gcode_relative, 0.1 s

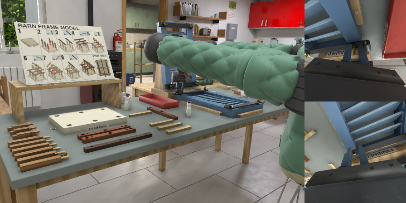R 760 -564 122, 0 0 -100, 38 93 0, 21. L 850 -378 71, 30 -30 -91, 71 70 0, 20. Base. Camera 12 930 364, 61 -76 -23, -78 -63 3

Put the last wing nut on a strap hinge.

T1 G91 G1 X0.5 Y-0.2 Z-0.5
T2 G91 G1 X0.0 Y1.4 Z11.5 A0.0 B0.0 C0.0 S19.8
